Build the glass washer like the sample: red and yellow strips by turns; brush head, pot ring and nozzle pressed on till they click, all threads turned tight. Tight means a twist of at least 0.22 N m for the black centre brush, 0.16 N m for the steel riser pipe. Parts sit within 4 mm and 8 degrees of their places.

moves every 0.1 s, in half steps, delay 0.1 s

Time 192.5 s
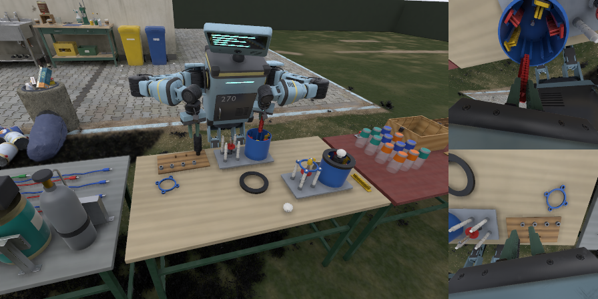C536 R468644469500600500412500453023e400596504 L563648527512588547404500526013e630596524

L500528500
L500560500
L499582498
L501588497
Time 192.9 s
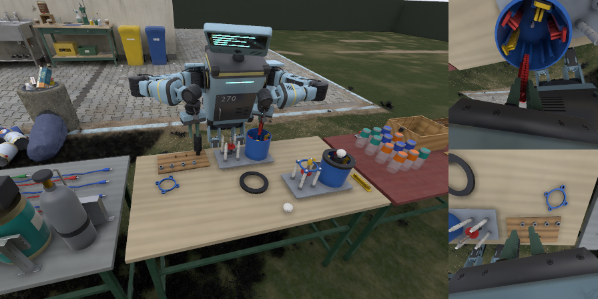C536 R468644469500600500412500453023e400596504 L563654527512588547404500526013e630600524

L501582497
L499570498
L499550498
L499534498
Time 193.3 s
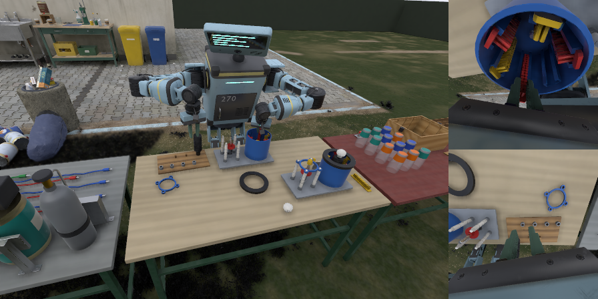C536 R468644469500600500412500453023e400596504 L563672528513587547404500526013e629610524

L501518497
hold
hold
hold
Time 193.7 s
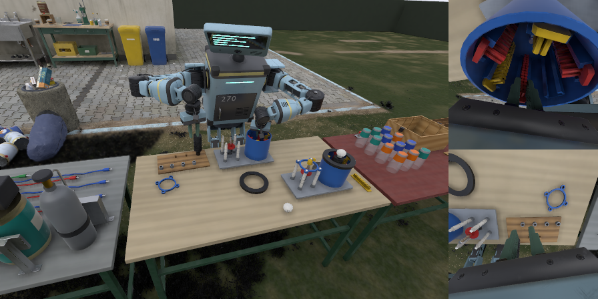C536 R468644469500600500412500453023e400596504 L563677528512588547404500526013e629613524

L500498496500500500510
hold
hold
hold
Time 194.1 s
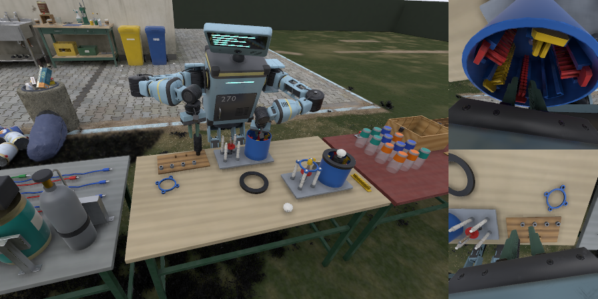C536 R468644469500600500412500453023e400596504 L563677527512588547404500526023e628613524

L499482503e499482498
L499454503
L512428497495500499500
L535412488489498497500
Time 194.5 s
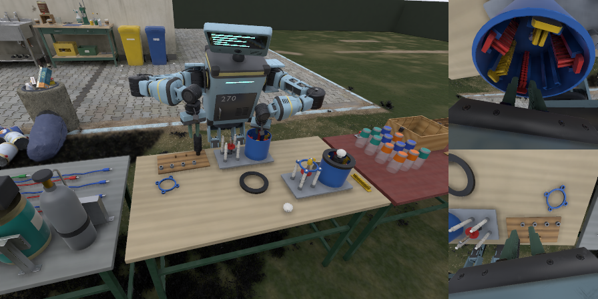C536 R468644469500600500412500453023e400595504 L563670527513588546404500526023e629609523

L563422476481494495500
L592450466474492495500
L608474458468492494500
L615490454465492493500
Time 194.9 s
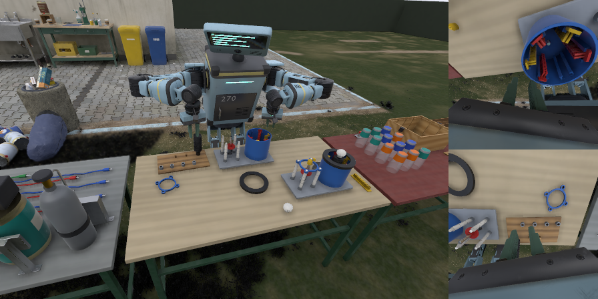C536 R468644469500600500412500453023e400596504 L579656521513594531403507521023e640598532

L617498453465490493500e566492591
L618502455465490493500e559496593
L615502454464492494500e549504592
L617500453462490495500e543510595
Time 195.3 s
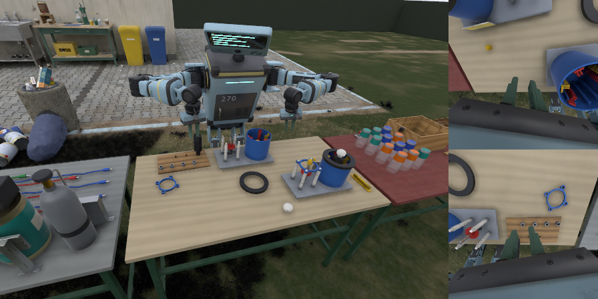C536 R468644469500600500412500453023e400596504 L604655510516598506402516511023e655596552

L614500452463490497500e533510590
L617500453463490497500
L617498453464492498500
L614500452464492498500
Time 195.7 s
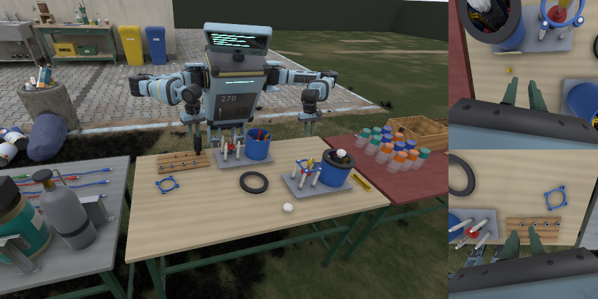C536 R468644469500600500412500453023e400595504 L630655500519596480402519499023e663599572

L615498451462490499500
L617496453461490500500
L617496453462492502500
L614496452462492502500
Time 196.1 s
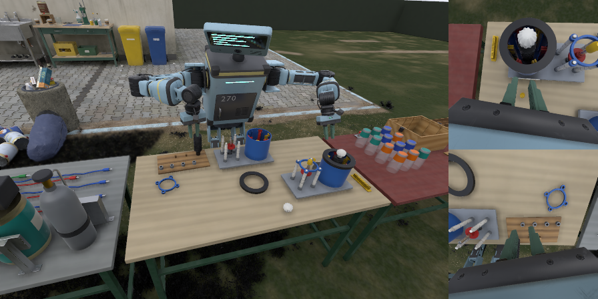C536 R468644469500600500412500453023e400595504 L655655490521587456402516487023e665602587

L614498452463492504500
L614498452463494504500
L615506454463494504500
L609522456463494504500
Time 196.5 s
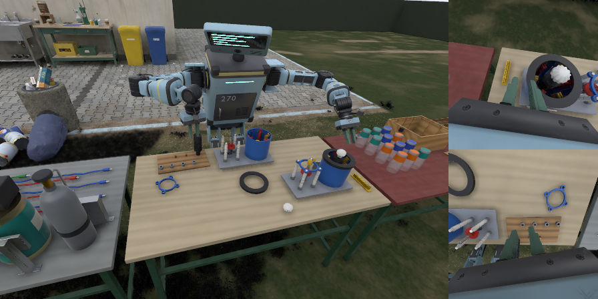C536 R468644469500600500412500453023e400595504 L681655479521573435403509478023e666605592

L596548461468494505500e499514468
L572576468477496505500
L548594476482498501500
L522612487
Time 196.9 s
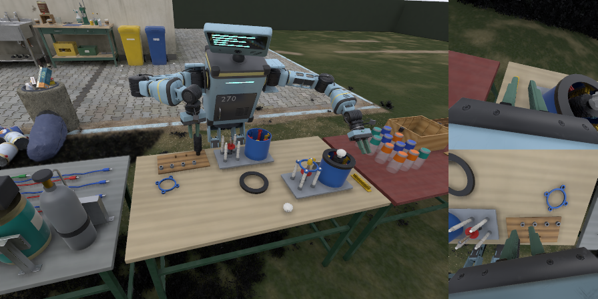C536 R468644469500600500412500453023e400596504 L700667472522559422403501474023e665608586

L508616493496498500500
L501604495
L501588497
L502566499
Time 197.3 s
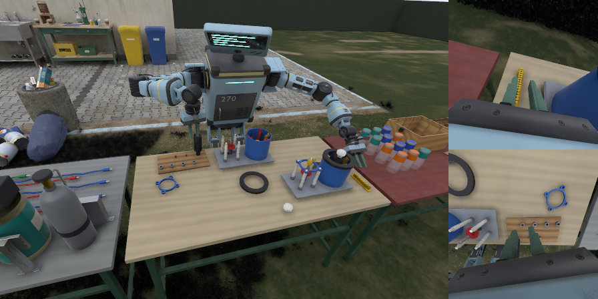C536 R468644469500600500412500453023e400596504 L701690471523556421404501473023e663619577

L501542502
L500516500
hold
hold
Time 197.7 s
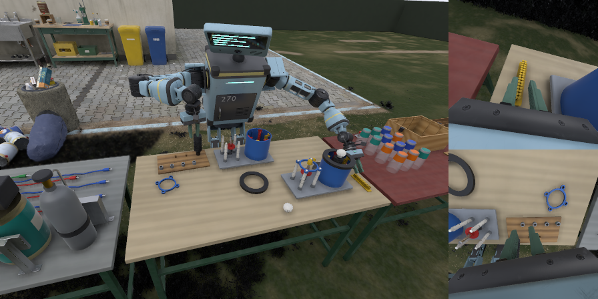C536 R468644469500600500412500453023e400596504 L702697471522556420404500473023e660630576

hold
hold
L503516501501502502509
L507534503
L505538504
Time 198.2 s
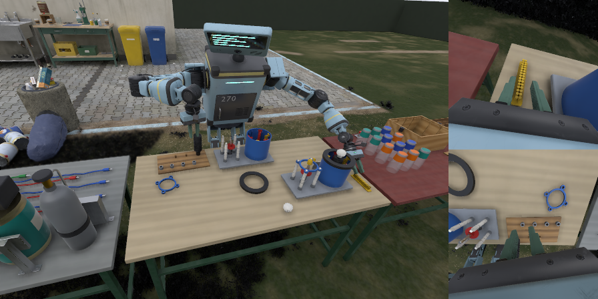C536 R468644469500600500412500453023e400596504 L702700471521557421403499474032e659632576

L503526501
L500516500
hold
hold
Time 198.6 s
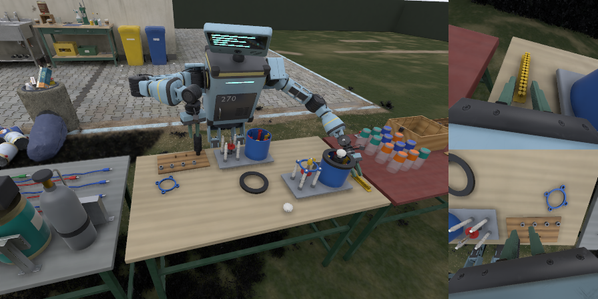C536 R468644469500600500412500453023e400596504 L702705472521557421403499474032e656639575

L500498500500502500500
hold
hold
L500500500500500500476
